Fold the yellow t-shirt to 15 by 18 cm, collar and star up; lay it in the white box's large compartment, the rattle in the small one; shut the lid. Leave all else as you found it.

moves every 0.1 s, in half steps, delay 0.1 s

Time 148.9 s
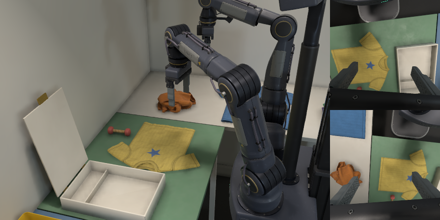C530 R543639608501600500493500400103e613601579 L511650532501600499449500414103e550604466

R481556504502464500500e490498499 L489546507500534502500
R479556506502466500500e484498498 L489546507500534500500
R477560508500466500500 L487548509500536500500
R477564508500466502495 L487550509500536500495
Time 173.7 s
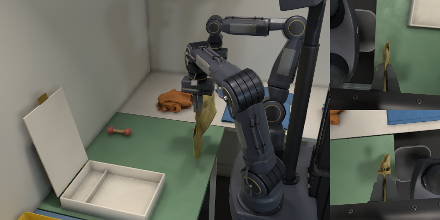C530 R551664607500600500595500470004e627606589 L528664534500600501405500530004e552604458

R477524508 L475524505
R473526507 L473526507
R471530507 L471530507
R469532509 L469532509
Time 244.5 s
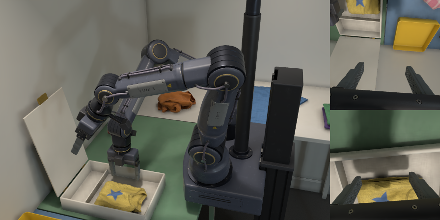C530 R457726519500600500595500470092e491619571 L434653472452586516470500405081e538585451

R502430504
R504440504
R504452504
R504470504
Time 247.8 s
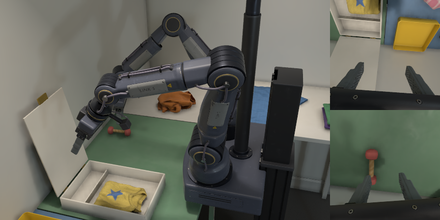C530 R443714604488599503490501400053e510606610 L434653472452586516470500405081e539585451

R494512538498530504500
R498506522498520502500
hold
hold
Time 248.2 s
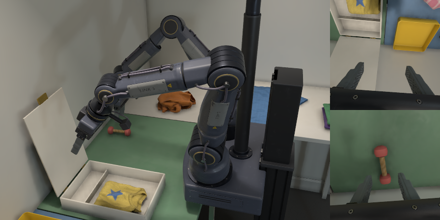C530 R441717612487599504470500405050e509608611 L434653472452586516470500405081e539585451

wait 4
R502500498
hold
hold
hold
R500506500508498499496
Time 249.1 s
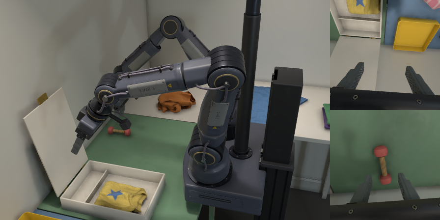C530 R441717611487599504470500405050e508608611 L434653472452586516470500405081e539585451

R498516500517498496492
R496524496521498496500
R496528498521498496487
R496530498521498494500
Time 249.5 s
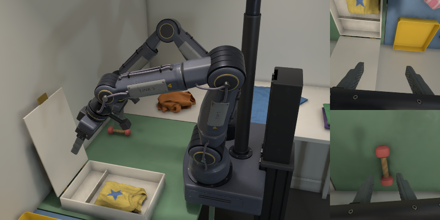C530 R440721611489598515472512405037e504609605 L434653472452586515470500405081e539585451

R496532500521498494496
R496530500521496494500
R498528500521498496500
R500524502512498497500
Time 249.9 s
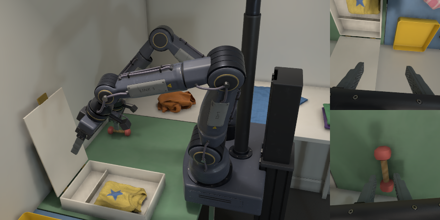C530 R439728611494595530474527407033e497614596 L434653472452586515470500405081e539585451

R500522504
R499524508500500500500
R501522508
R501520510
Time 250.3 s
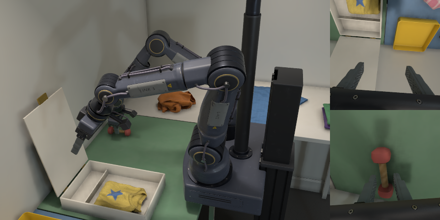C530 R439733612494594533475531408033e493618592 L434653472452586516470500405081e539585451

R501518508
R501514508
R501510506
hold
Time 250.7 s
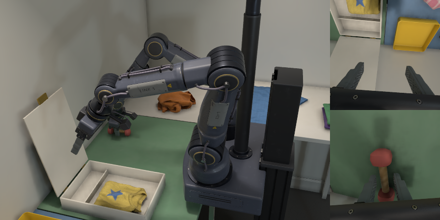C530 R439737614494594533475531408033e492620593 L434653472452586516470500405081e539585451

hold
hold
R502502502500500500496
hold
R502502502
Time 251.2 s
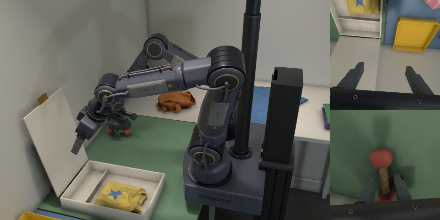C530 R439738614494594533475531408033e491621593 L434653472452586516470500405081e539585451

hold
hold
hold
hold
R502498500500500500496
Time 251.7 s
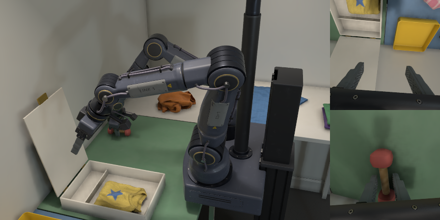C530 R438738614494594533475531408029e491622593 L434653472452586516470500405081e539585451

hold
R502498500500500500496
hold
R502498500500500500496
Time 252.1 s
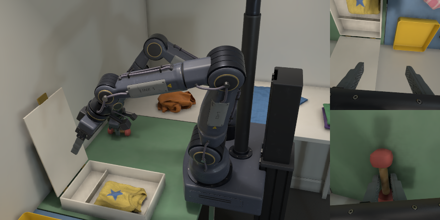C530 R439738614494594533475531408021e491622593 L434653472452586516470500405081e539585451

hold
R502500500500500502496
hold
R502500500500500500496
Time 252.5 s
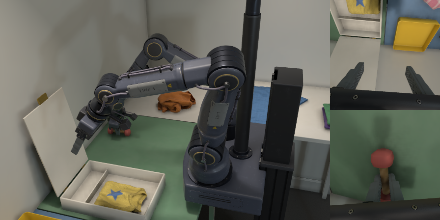C530 R438738614494594533475531408014e491621593 L434653472452586516470500405081e539585451

hold
R502500500500500500496
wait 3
R502484496500498500500
R503466492500494500500
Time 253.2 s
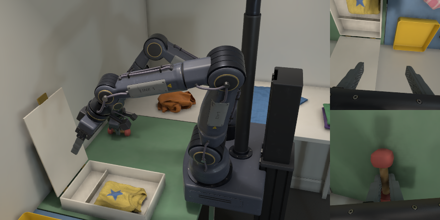C530 R439738614494594533475531408014e491621593 L434653472452586516470500405081e539585451

R501452488500492500500
R504448486500492500500
R502448484500494500500
R502454482500492500500
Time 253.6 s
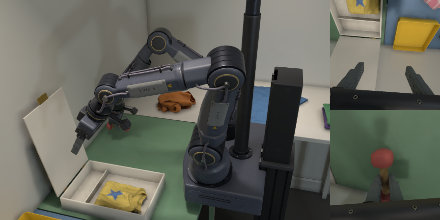C530 R439728611492594533480531407014e495615592 L434653472452586516470500405081e539585451

R501462476500482500500
R499466468500470500500
R498470460500466500500
R497470449500464500500
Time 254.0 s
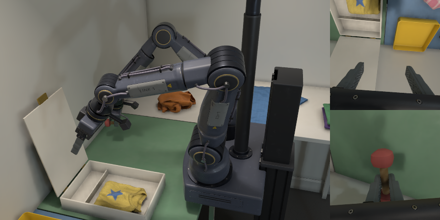C530 R438720605487594531495531405014e500609592 L434653472452586516470500405081e539585451

R496472443500466500500
R497474437498466500500
R495478435500466500500
R493482433500464500500
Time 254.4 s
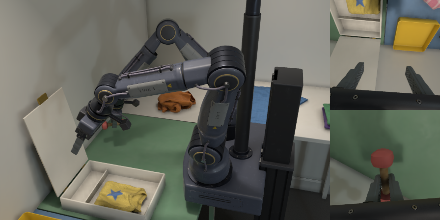C530 R437715593480594527519531407014e503605590 L434653472452586516470500405081e539585451

R491486433500464500500
R491490435500466500500
R491496435498466500500
R491498435498464500500
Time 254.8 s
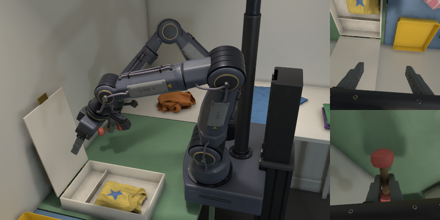C530 R435712579474594521542531415014e504603587 L434653472452586516470500405081e538585451

R489498432500464502500
R489498430500464502500
R487498430500464500500
R488498428500464500500e482518496
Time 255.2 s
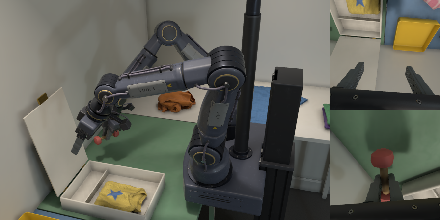C530 R432712564469594513564531429014e502605584 L434653472452586516470500405081e538585451

R487498430500466500500e482518496
R485500430498464500500
R485500432498464502500
R485500434500466502500
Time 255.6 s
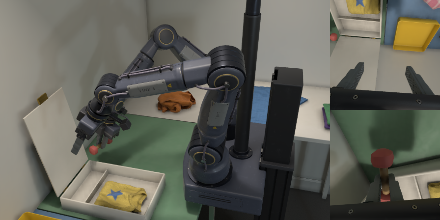C530 R428712548467594504580530449014e499609583 L434653472452586516470500405081e538585451

R483500434500476500500
R479504431500486500500
R479510431500492500500
R479514431498492502500
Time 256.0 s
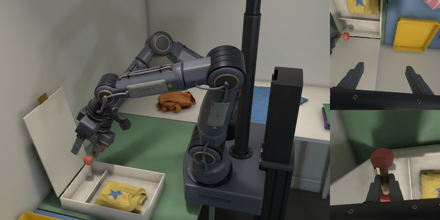C530 R424713534467594499587531462014e494614578 L434653472452586516470500405081e538585451

R479516435498492502500
R480518440500492500500
R485514450500492500500
R488510460500492502500
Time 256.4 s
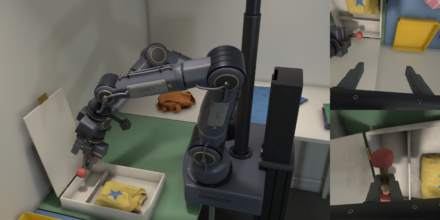C530 R419717520467594497589530467014e490622569 L434653472452586516470500405081e538585451

R494504481
hold
R502498502
hold
hold
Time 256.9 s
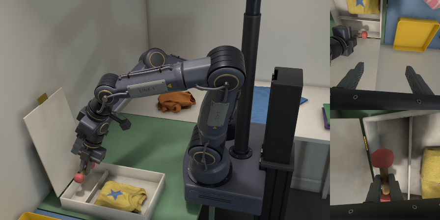C530 R418719516466594496590531469014e488626565 L434653472452586516470500405081e539585451

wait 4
R502512502
R502528500
R502540500
R502540498
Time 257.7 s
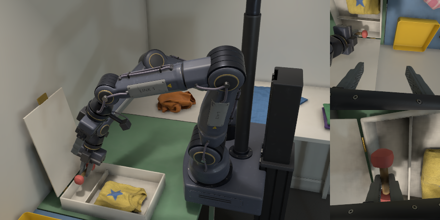C530 R418722516466594496590531469014e488628565 L434653472452586516470500405081e538585451

R502540500
R502534500
R502524500
R502518500
